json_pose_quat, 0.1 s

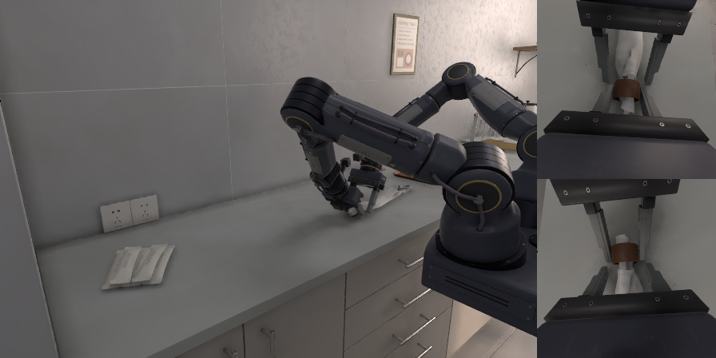R 484 -1 24, -9 49 -87, 99 16 -1, 66. L 479 33 25, 11 -70 -70, -99 -16 0, 45. Base. Camera -206 880 430, 77 -58 -27, -60 -80 -3
{"right": {"position": [0.484, -0.001, 0.024], "rotation": [0.197, -0.626, -0.736, -0.163], "gripper": 0.066}, "left": {"position": [0.479, 0.033, 0.025], "rotation": [0.251, 0.701, -0.599, 0.294], "gripper": 0.045}, "base": [0.000, 0.000, 0.000]}

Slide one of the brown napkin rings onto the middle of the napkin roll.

{"right": {"position": [0.485, -0.009, 0.022]}, "left": {"position": [0.479, 0.033, 0.026], "gripper": 0.035}}
